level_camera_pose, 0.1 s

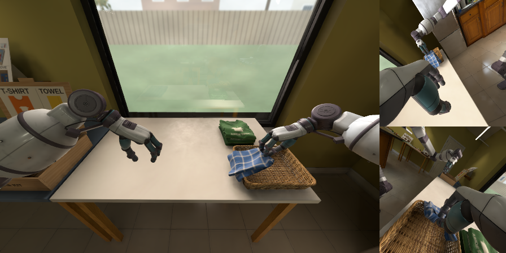R 366 438 416, -28 96 1, -96 -28 2, 0, tips 25 48 152, 31 69 155, 6 68 154. L -177 378 335, 5 100 0, -100 5 -1, 51, tips 21 -22 154, 30 -94 155, 6 -93 155. Base. Head 0 35. Camera 583, 0 57 82, 100 0 0
R591610354472596501404472502000t500500500i500500500m500500500 L456594334505600500400505499051t500500500i500500500m500500500 B500500500 E500500

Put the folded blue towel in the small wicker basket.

R595613354472596501404472502000t499522491i498484493m501493497
